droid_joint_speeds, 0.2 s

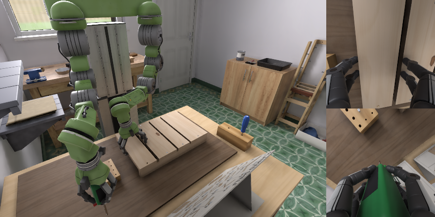R joints 13 8 58 41 50 -133 -17, 574 -311 172, 3 0 -100, 61 79 2, 18, tips 21 -16 144, 18 19 146, -18 16 145, -18 -17 145. L joints -52 -13 55 59 49 -141 16, 334 -81 85, -1 18 -98, -1 98 18, 99, tips 18 57 146, 18 -58 147, -18 -58 147, -18 57 147. Torso joints 785. Base. Camera 962 -322 700, -71 48 -52, 57 82 -1

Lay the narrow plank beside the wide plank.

[0.00, 0.00, 0.00, 0.00, 0.00, 0.00, 0.00, 0.97, 0.000, 0.000, 0.000, 0.000, 0.000, 0.000, 0.000, 0.000, 0.000, 0.000, 0.000, 0.000, 0.00, -0.02, 0.00, 0.02, 0.00, 0.01, 0.00, 0.22, 0.000, 0.000, 0.000, 0.000, 0.000, 0.000, 0.000, 0.008, -0.001, 0.000, 0.000, 0.000, 0.000, 0.000, 0.000, 0.00]
